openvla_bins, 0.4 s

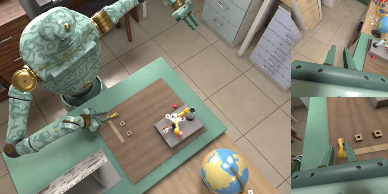R -202 97 1226, 65 -14 74, 59 71 -39, 30. L 253 -365 1211, 66 71 25, -62 70 -35, 22. Camera 1201, -4 -45 -89

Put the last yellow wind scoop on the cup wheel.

148 125 149 127 128 130 70 128 128 128 128 128 128 51
